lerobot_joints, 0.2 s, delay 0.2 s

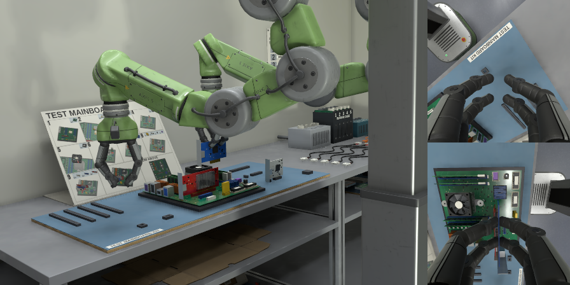R joints -27 -6 71 51 110 159 -44, 473 4 1028, 0 -1 -100, -100 -3 0, 0, tips 19 -5 146, 18 6 146, -18 5 146, -18 -6 146. L joints 20 -22 75 60 118 150 -30, 445 333 989, 0 0 -100, 62 79 0, 15, tips 18 16 147, 18 -16 147, -18 -15 147, -18 15 146. Torso joints 793. Base. Camera -552 967 1258, 72 -68 -16, -69 -72 -4
{"right_j1.pos": -27.4, "right_j2.pos": -5.8, "right_j3.pos": 71.3, "right_j4.pos": 51.3, "right_j5.pos": 109.9, "right_j6.pos": 158.8, "right_j7.pos": -44.0, "right_grip.pos": 0, "right_thumb_x.pos": 18.8, "right_thumb_y.pos": -5.3, "right_thumb_z.pos": 146.0, "right_index_x.pos": 18.4, "right_index_y.pos": 6.0, "right_index_z.pos": 146.2, "right_middle_x.pos": -18.4, "right_middle_y.pos": 5.5, "right_middle_z.pos": 145.8, "right_ring_x.pos": -18.4, "right_ring_y.pos": -6.0, "right_ring_z.pos": 145.7, "left_j1.pos": 20.3, "left_j2.pos": -22.1, "left_j3.pos": 75.4, "left_j4.pos": 60.4, "left_j5.pos": 118.1, "left_j6.pos": 150.1, "left_j7.pos": -30.3, "left_grip.pos": 12, "left_thumb_x.pos": 18.0, "left_thumb_y.pos": 15.6, "left_thumb_z.pos": 146.8, "left_index_x.pos": 18.4, "left_index_y.pos": -15.7, "left_index_z.pos": 146.8, "left_middle_x.pos": -18.4, "left_middle_y.pos": -15.4, "left_middle_z.pos": 146.9, "left_ring_x.pos": -18.4, "left_ring_y.pos": 15.0, "left_ring_z.pos": 146.3, "t1.pos": 793.0, "forward.pos": 0.0, "left.pos": 0.0, "turn_left.pos": 0.0}

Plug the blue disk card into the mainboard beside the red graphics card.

{"right_j1.pos": -35.1, "right_j2.pos": 1.4, "right_j3.pos": 51.3, "right_j4.pos": 60.9, "right_j5.pos": 118.1, "right_j6.pos": 150.0, "right_j7.pos": -28.0, "right_grip.pos": 0, "right_thumb_x.pos": 18.7, "right_thumb_y.pos": 14.2, "right_thumb_z.pos": 134.8, "right_index_x.pos": 18.4, "right_index_y.pos": -22.6, "right_index_z.pos": 128.8, "right_middle_x.pos": -18.4, "right_middle_y.pos": -21.8, "right_middle_z.pos": 129.5, "right_ring_x.pos": -18.4, "right_ring_y.pos": 20.0, "right_ring_z.pos": 129.7, "left_j1.pos": 20.3, "left_j2.pos": -24.0, "left_j3.pos": 79.6, "left_j4.pos": 56.6, "left_j5.pos": 121.1, "left_j6.pos": 146.5, "left_j7.pos": -27.3, "left_grip.pos": 12, "left_thumb_x.pos": 18.1, "left_thumb_y.pos": 15.6, "left_thumb_z.pos": 146.8, "left_index_x.pos": 18.4, "left_index_y.pos": -15.9, "left_index_z.pos": 146.8, "left_middle_x.pos": -18.4, "left_middle_y.pos": -14.8, "left_middle_z.pos": 146.1, "left_ring_x.pos": -18.4, "left_ring_y.pos": 14.8, "left_ring_z.pos": 146.3, "t1.pos": 792.6, "forward.pos": 0.0, "left.pos": 0.0, "turn_left.pos": 0.0}
